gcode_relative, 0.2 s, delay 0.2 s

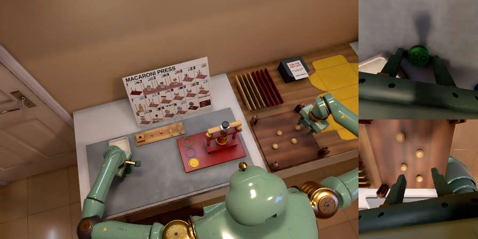R 385 -407 182, 0 0 -100, -97 -23 0, 50. L 468 423 31, 0 0 -100, -80 60 0, 57. Base. Camera 75 193 1240, 43 -6 -90, -26 -96 -5

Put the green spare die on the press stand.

T2 G91 G1 X-0.1 Y0.0 Z-0.2 A0.1 B-0.2 C0.2 S30.5
